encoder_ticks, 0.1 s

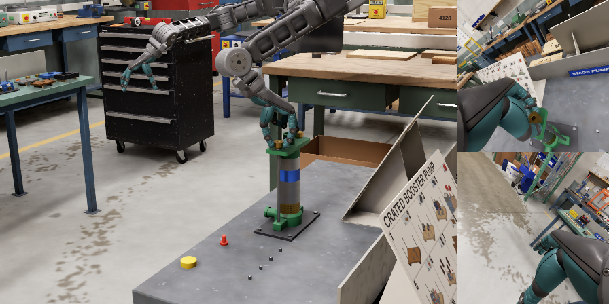R joints 68 44 -80 99 -138 66 -119, 612 -174 207, 0 0 -100, 100 0 0, 96, tips 15 -12 123, 21 106 124, 4 106 125, -13 107 122. L joints 43 108 -71 88 -84 100 -14, 181 716 240, 0 0 -100, 99 10 0, 18, tips 16 -29 124, 24 -62 126, 6 -62 125, -10 -42 56. Torso joints 388. Base. Camera 336 2137 663, -2 -95 -30, -100 3 -2
2820,2553,1138,3174,475,2803,698,96,15,-12,123,21,106,124,4,106,125,-13,107,122,2536,3275,1236,3044,1094,3185,1886,18,16,-29,124,24,-62,126,6,-62,125,-10,-42,56,388,0,0,2048

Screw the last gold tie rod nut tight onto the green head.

2820,2553,1138,3174,475,2803,698,96,15,-12,123,21,106,124,4,106,125,-13,107,122,2509,3337,1233,3181,958,3085,1703,3,16,-44,120,23,-54,124,6,-57,123,-11,-43,55,388,0,0,2048
